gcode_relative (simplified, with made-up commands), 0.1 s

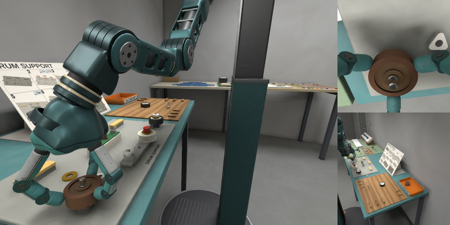R 164 557 32, 0 0 -100, -55 -83 0, 54, tips 0 -37 142, 30 18 139, -30 17 138. Base. Camera -49 719 234, 33 -90 -28, -94 -34 -1

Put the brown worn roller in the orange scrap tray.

G91 G1 X0.0 Y0.0 Z0.0 A0.0 B0.0 C0.0 S37.2
M100 (thumb) 0.0 2.5 -0.8
M100 (index) -2.6 -1.8 -1.1
M100 (middle) 2.1 -1.1 -0.8
